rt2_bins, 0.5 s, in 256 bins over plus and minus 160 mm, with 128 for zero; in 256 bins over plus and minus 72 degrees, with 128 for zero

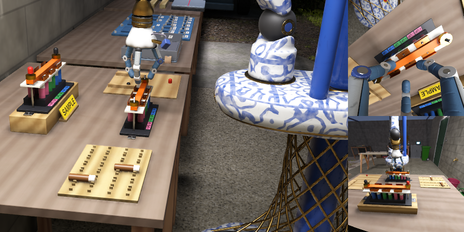R 456 119 142, 1 -1 -100, 89 46 0, 45, tips 0 -30 146, 26 16 147, -26 15 147. Base. Camera 265 1389 557, 6 -92 -39, -99 -9 5

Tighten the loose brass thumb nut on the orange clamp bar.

0 129 91 127 128 129 229 176 128 128 128 128 128 128 128 128 128 128 128 128
